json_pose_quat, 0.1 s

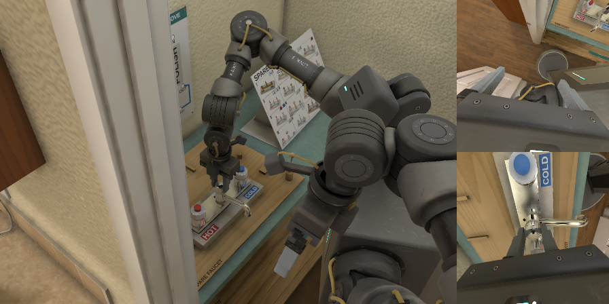R 437 -212 133, 0 0 -100, -93 37 0, 31. L 196 244 553, 21 2 -98, -36 -93 -10, 110. Base. Camera 217 658 1129, 16 -70 -69, -98 -21 0
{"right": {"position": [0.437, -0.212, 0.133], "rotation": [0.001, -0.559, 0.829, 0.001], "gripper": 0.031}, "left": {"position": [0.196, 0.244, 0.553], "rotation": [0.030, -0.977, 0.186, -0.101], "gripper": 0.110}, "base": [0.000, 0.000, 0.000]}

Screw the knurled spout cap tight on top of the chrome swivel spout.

{"right": {"rotation": [0.002, -0.338, 0.941, 0.001], "gripper": 0.021}, "left": {"position": [0.196, 0.244, 0.554]}}
